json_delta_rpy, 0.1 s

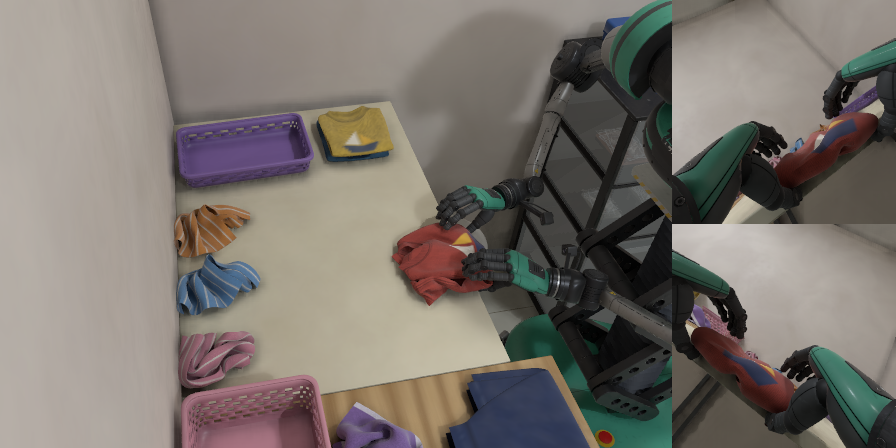R 445 -156 781, 81 26 -53, 50 18 85, 61, tips 15 8 125, 21 86 126, 4 82 126, -12 85 122, -28 85 109. L 444 -20 785, 79 -30 -53, -49 19 -85, 59, tips 15 -9 125, 21 -85 126, 4 -82 125, -12 -85 122, -27 -85 109. Base. Camera 900 777 1772, -15 -70 -69, -98 20 0

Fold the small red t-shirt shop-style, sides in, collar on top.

{"right": {"position": {"x": -1.0, "y": 0.3, "z": -0.1}, "grip": 0.46, "thumb": {"thumb_x": 0.0, "thumb_y": 2.8, "thumb_z": -0.1}, "index": {"index_x": 0.0, "index_y": -2.8, "index_z": 0.0}, "middle": {"middle_x": 0.0, "middle_y": -3.7, "middle_z": 0.0}, "ring": {"ring_x": 0.0, "ring_y": -4.0, "ring_z": 0.0}, "little": {"little_x": -0.2, "little_y": -5.7, "little_z": 0.2}}, "left": {"position": {"x": -1.2, "y": 1.1, "z": -0.8}, "grip": 0.43, "thumb": {"thumb_x": 0.0, "thumb_y": -2.0, "thumb_z": 0.0}, "index": {"index_x": 0.0, "index_y": 3.3, "index_z": 0.0}, "middle": {"middle_x": 0.0, "middle_y": 3.7, "middle_z": 0.0}, "ring": {"ring_x": 0.0, "ring_y": 4.1, "ring_z": 0.0}, "little": {"little_x": 0.0, "little_y": 6.0, "little_z": -0.6}}}
